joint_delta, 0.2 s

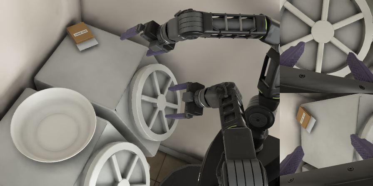R joints 10 6 41 91 -49 67 113, 574 -164 1243, 62 -13 -77, -77 -25 -58, 110. L joints -28 18 39 123 -67 60 -55, 391 -105 1062, 64 -7 -77, -27 91 -31, 99. Torso joints 542. Camera 361 523 2043, 13 -53 -84, -92 -38 9

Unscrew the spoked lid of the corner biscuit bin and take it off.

R500499500500501499500500 L448567490506403553409500
